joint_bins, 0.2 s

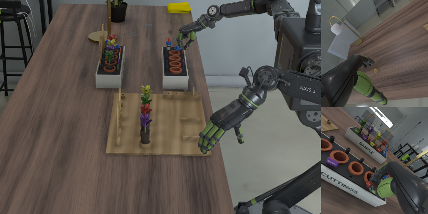R joints 82 98 -101 76 130 -30 -46, 406 -651 106, 20 -2 -98, 98 0 20, 0, tips 15 38 124, 24 52 125, 7 53 125, -10 43 56, -22 42 51. L joints 46 107 -34 128 80 -66 48, 367 421 259, 1 0 -100, -96 -26 -1, 96, tips 15 12 123, 21 -106 124, 4 -106 125, -13 -107 122, -28 -104 102. Torso joints 358. Base. Camera 576 1562 1008, -3 -87 -49, -100 1 3

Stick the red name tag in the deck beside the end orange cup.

124 120 137 121 108 114 147 0 128 128 128 128 128 128 128 128 128 128 128 128 128 128 128 128 128 128 128 128 128 128 255 128 128 128 128 128 128 128 128 128 128 128 128 128 128 128 128 128 128 128
